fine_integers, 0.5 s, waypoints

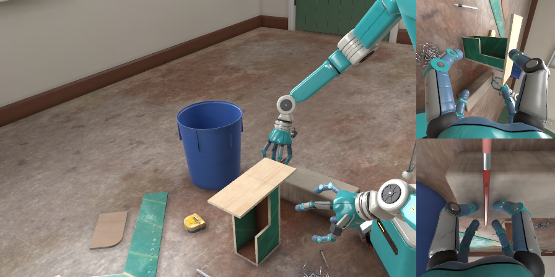R 431 -474 104, 27 28 -92, -4 96 28, 36, tips 0 -24 123, 25 0 123, 0 25 123, -25 0 123. L 408 -10 254, 58 -58 -57, 78 22 58, 100, tips 0 57 124, 56 0 123, 0 -57 123, -56 0 123. Camera 631 722 885, 2 -88 -48, -100 3 -9
43140,-47442,10378,-16,28357,4134,3591,0,-2388,12250,2529,0,12289,0,2542,12310,-2544,0,12334,40827,-1045,25382,15384,15391,24,9981,0,5664,12354,5604,0,12330,0,-5658,12336,-5617,0,12300

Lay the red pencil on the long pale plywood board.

43140,-47307,9639,-17,28367,4127,3779,0,-2542,12397,2443,0,12382,0,2358,12315,-2311,0,12339,40838,-1045,25355,15386,15392,25,9998,0,5681,12351,5639,0,12326,0,-5639,12326,-5651,0,12297
